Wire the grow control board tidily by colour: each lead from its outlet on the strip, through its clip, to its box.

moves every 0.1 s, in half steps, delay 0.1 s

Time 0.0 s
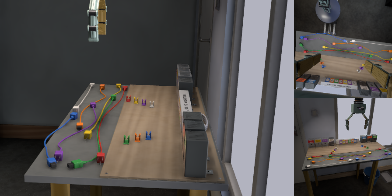C516 R457554641500600500505500600176e379392598

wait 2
R497500500 B502500500
R493500499 B503500500
R490500500 B505500500
R484500500 B506500500
R483500502 B508500500
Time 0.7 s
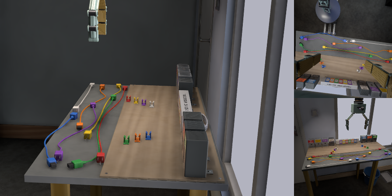C516 R457554640500600500505500600176e379392598

R482500501 B510500500
R479500501 B511500500
R474500500 B512500500
R470500502 B513500500
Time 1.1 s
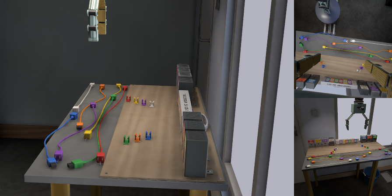C516 R457554640500600500505500600176e381390598

R470498502 B515500500
R470500502 B516500500
R469500501 B516500500
R466500501 B516501500
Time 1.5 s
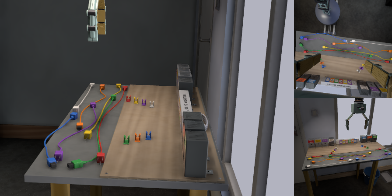C516 R457554641501600500505500600176e383388597

R464500500 B517501500
R465500503 B518500500
R464500500 B518499500
R465500503 B517500500
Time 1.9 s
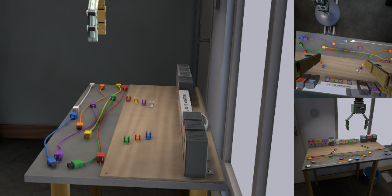C516 R457554641501600500505500600176e386385597

R466500501 B517501500
R466500501 B517500500
R466500501 B517500500
R467500500 B516500499
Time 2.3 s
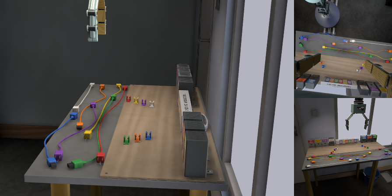C516 R457554641501600500505500600176e389383597

R469500504 B515500500
R471500498 B514500500
R473500502 B514500500
R476500501 B512500500
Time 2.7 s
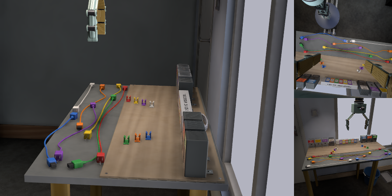C516 R457554640501600500505500600176e391381596

R477498500 B511500500
R480500502 B509500500
R484500500 B508500500
R487500500 B507500500
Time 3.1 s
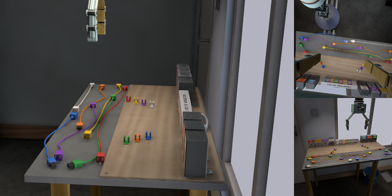C516 R457554640500600500505500600176e393380596

R489500501 B505500500
R494500501 B503500500
hold
R498500499
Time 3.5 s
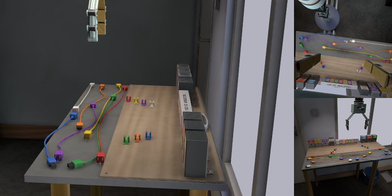C516 R457554641500600500505500600176e395379596

hold
hold
hold
R503514480500510500460
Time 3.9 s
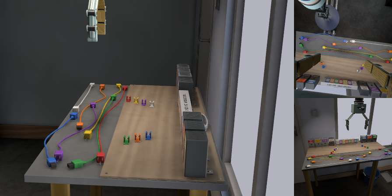C516 R457554640500600500505500600176e395379596

R506530457500520500460
R511546432500530500460
R512554417500536500500
R512558410498538499460
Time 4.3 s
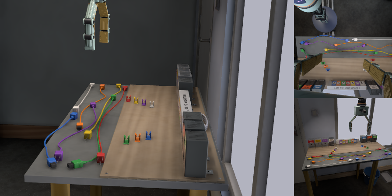C516 R458561631499600500521500598159e399381594

R512558410498538499460
R511558412498538499460
R514560412498540499460
R512558410496540499460
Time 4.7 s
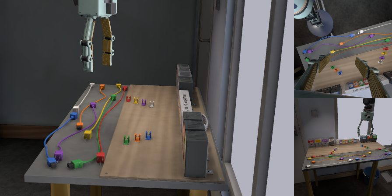C516 R461573612499600502547499588101e409384588

R513558413496540499460
R513558413497538498460
R512560410497538498471
R512560410496538499500
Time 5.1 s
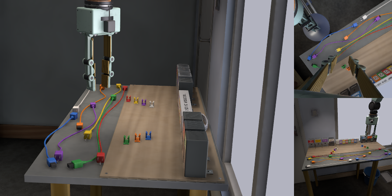C516 R463586594500600502570499572044e421390580

R514560412497540500500
R512560410497540500500
R512558410497540498500
R511558412497540498500
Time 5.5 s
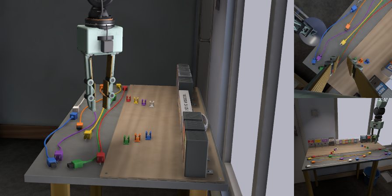C516 R466598575499600501587500549036e434398570

R513558413496538499500
R514560412496538499500
R513558413497538500500
R511546427498532499500
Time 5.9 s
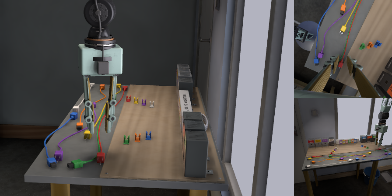C516 R468611557499600501597500523036e446408557

R511534445498524499500
R505520471
R501508488498504499500
hold
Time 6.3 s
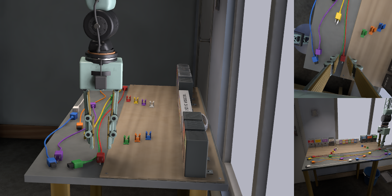C516 R470617548499600501600501508036e453415548

hold
R499518502498504499500
R499536504498508499500
R502544504
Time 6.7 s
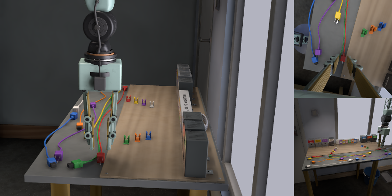C516 R469619548500600500600500506036e454416548

R502534501500502500500
R500518500
hold
hold
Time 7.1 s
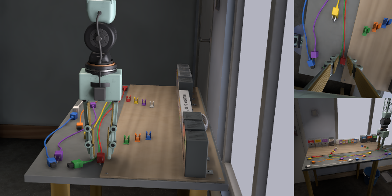C516 R469625548500600500600500504036e459423548

R500500500500500500464
hold
hold
hold
hold
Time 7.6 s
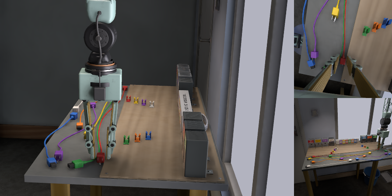C516 R469625548500600500600500504027e459423548

hold
hold
hold
hold
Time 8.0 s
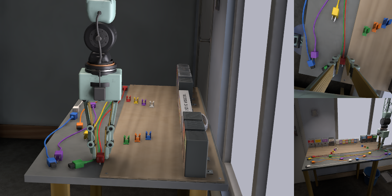C516 R469625548500600500600500504021e459423548

hold
R502472501
R508444506500496500500
R527424521498484499500
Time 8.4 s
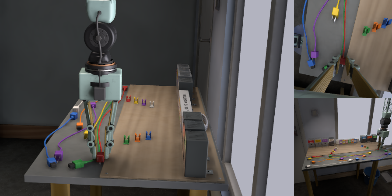C516 R470624548500600500600500504021e458421549

R547428537500472500500
R561434551499464502500
R564442558500460503500
R559458567500460500500
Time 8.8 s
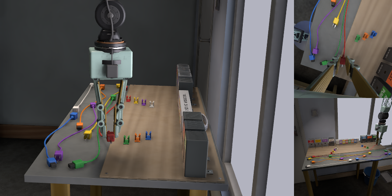C516 R478608555500600499598500521021e448410554

R553470575501460498500
R544484583502460497500
R539494592504460498500
R536502597503460500500
